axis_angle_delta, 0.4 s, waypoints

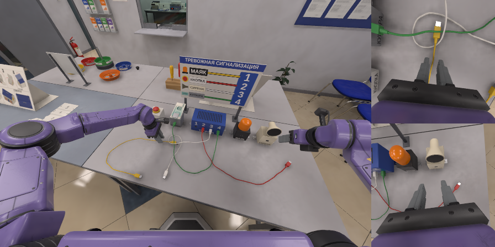R 423 -435 1014, 50 -7 -87, -15 -99 -1, 40. L 536 145 854, -4 -26 -97, -99 16 0, 22. Base. Head 0 49. Camera 128 0 1456, 66 0 -75, 0 -100 0

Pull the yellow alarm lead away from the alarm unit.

right position: 0.0 0.0 0.0
left position: 0.0 -0.1 -1.7; rotation: -0.23 -0.36 -0.90 0.1
base: 0.0 0.0 0.0
head: 0.8 -0.3
